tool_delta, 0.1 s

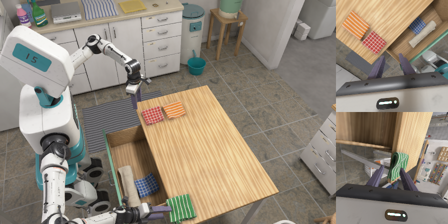R -7 1256 461, 77 58 28, 54 -82 20, 59. L -167 1046 994, 0 100 0, -30 0 -95, 51. Base. Camera 2077, 0 75 66, 100 -1 0

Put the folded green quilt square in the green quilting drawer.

R501503513500500500500 B500500500
